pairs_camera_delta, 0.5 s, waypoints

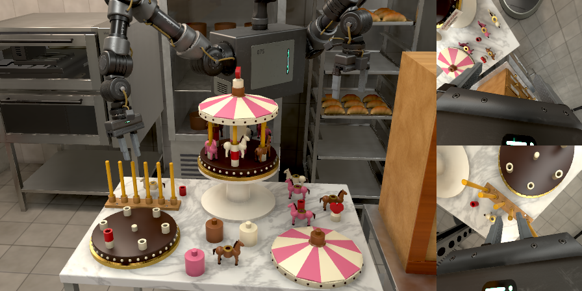R -274 29 1357, 20 95 22, -71 30 -64, 30. L 411 -170 1345, 2 91 40, 83 -24 51, 110. Base. Camera 755, -2 -92 -40

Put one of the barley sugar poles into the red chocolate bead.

R: position x=+1 y=+47 z=+21 rotation rx=+0.0 ry=+0.5 rz=+0.2 | L: position x=+0 y=+0 z=+0 | base forward=+0 left=+0 turn_left=+0.0
